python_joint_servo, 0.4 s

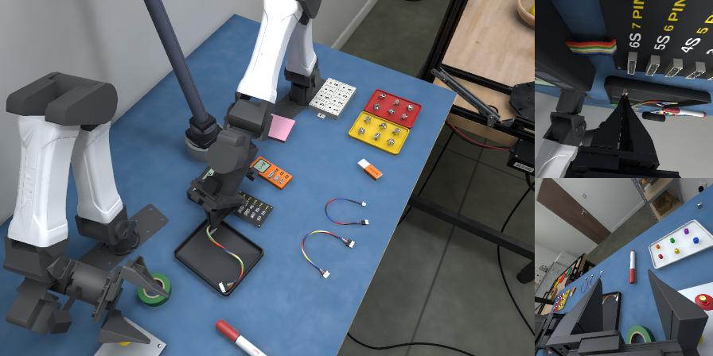R joints -64 -19 155 50 19 116, 285 -367 128, 84 44 -32, 24 -83 -51, 75. L joints 71 19 113 4 78 -13, 188 -150 31, 2 -71 -70, 100 3 0, 3. Camera 560 -403 800, -39 44 -81, 74 67 1
right.servo_j([-1.123, -0.325, 2.699, 0.876, 0.325, 2.022])
right.gripper.move(0.075)
left.servo_j([1.236, 0.336, 1.967, 0.068, 1.355, -0.223])
left.gripper.move(0.003)

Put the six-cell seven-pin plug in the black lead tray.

left.servo_j([1.222, 0.343, 1.960, 0.076, 1.346, -0.237])
left.gripper.move(0.000)
